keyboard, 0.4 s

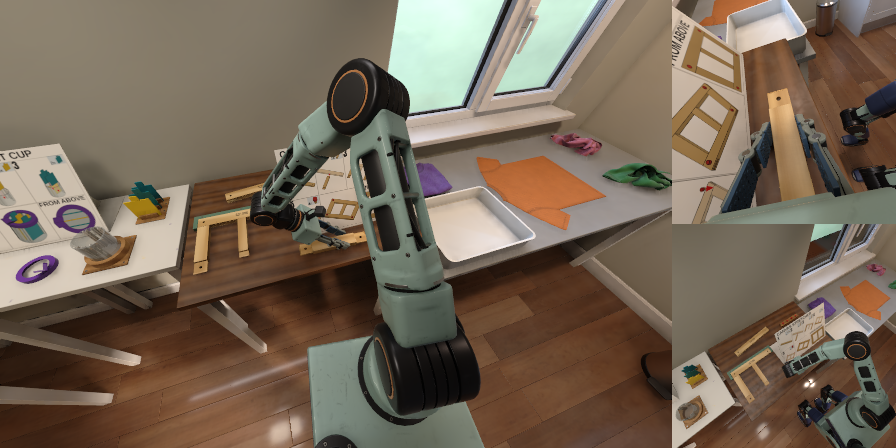R 17 601 434, 69 70 18, 25 0 -97, 39. Base. Camera 643, 0 77 64, 100 0 0

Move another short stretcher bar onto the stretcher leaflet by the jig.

> a42 r18 s22 q12 x39
